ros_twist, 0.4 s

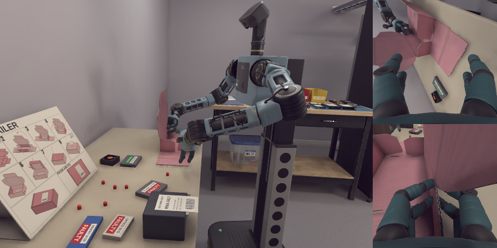R 485 -177 51, 33 87 -37, 94 -32 9, 0, tips 18 -7 129, 19 6 128, -19 5 129, -19 -8 129. L 418 247 105, 15 -83 -53, -10 52 -85, 112, tips 19 65 132, 19 -64 132, -19 -64 132, -19 64 132. Base. Camera 497 1247 464, -9 -96 -25, -100 8 3

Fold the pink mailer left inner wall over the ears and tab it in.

right_twist: {linear: {x: 0.001, y: -0.010, z: 0.016}, angular: {x: 0.11, y: 0.02, z: 0.00}}
right_gripper: {position: 0.000}
right_thumb: {thumb_x: 0.000, thumb_y: 0.000, thumb_z: 0.000}
right_index: {index_x: 0.000, index_y: 0.000, index_z: 0.000}
right_middle: {middle_x: 0.000, middle_y: 0.000, middle_z: 0.000}
right_ring: {ring_x: 0.000, ring_y: 0.000, ring_z: 0.000}
left_twist: {linear: {x: 0.002, y: -0.010, z: -0.018}, angular: {x: 0.00, y: 0.00, z: 0.00}}
left_gripper: {position: 0.098}
left_thumb: {thumb_x: 0.000, thumb_y: -0.028, thumb_z: 0.000}
left_index: {index_x: 0.000, index_y: 0.029, index_z: 0.000}
left_middle: {middle_x: 0.000, middle_y: 0.026, middle_z: 0.001}
left_ring: {ring_x: 0.000, ring_y: -0.027, ring_z: 0.001}
cmd_vel: {linear: {x: 0.000, y: 0.000}, angular: {z: 0.000}}
